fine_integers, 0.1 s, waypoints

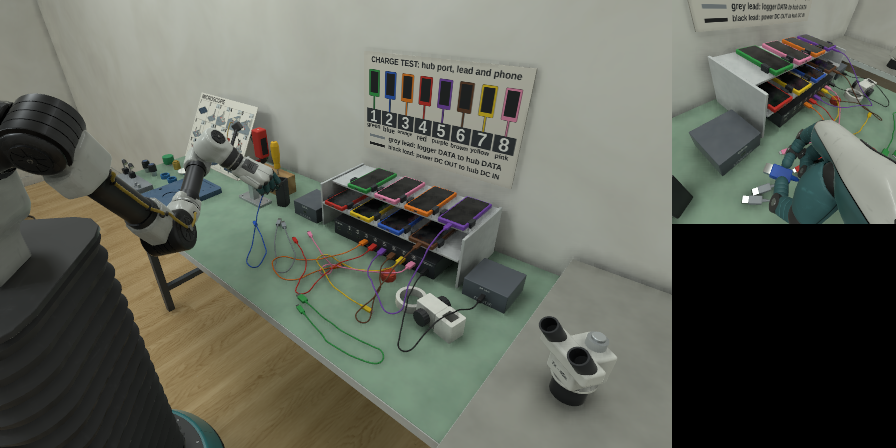R 496 -461 893, 39 -19 -90, -44 -90 -1, 4, tips 18 33 107, 19 59 108, 7 44 63, -10 43 56, -22 42 51. Base. Camera -617 -605 1442, 85 -4 -52, -7 -100 -4
49616,-46094,89342,28953,-6812,6596,415,1796,3264,10662,1863,5913,10819,657,4446,6299,-1043,4315,5552,-2203,4179,5082,0,0,0

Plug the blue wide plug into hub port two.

49647,-46057,89340,28953,-6805,6573,0,1816,4053,10170,1999,5092,10362,658,4454,6301,-1066,4349,5524,-2132,4085,5149,-1298,-1650,315
